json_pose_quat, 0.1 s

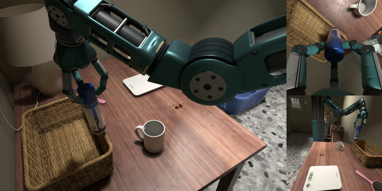R 673 -84 299, -1 -1 -100, -81 58 0, 41, tips 0 -28 152, 25 14 152, -25 15 152. Camera 394 266 604, 25 -74 -62, -96 -27 -6
{"arm": {"position": [0.673, -0.084, 0.299], "rotation": [0.004, 0.458, -0.889, 0.002], "gripper": 0.041, "thumb": [0.000, -0.028, 0.152], "index": [0.025, 0.014, 0.152], "middle": [-0.025, 0.015, 0.152]}}

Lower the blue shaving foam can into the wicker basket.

{"arm": {"position": [0.691, -0.040, 0.284], "rotation": [0.000, 0.500, -0.866, -0.002], "gripper": 0.025, "thumb": [0.000, -0.006, 0.142], "index": [-0.003, -0.002, 0.136], "middle": [0.004, 0.000, 0.136]}}
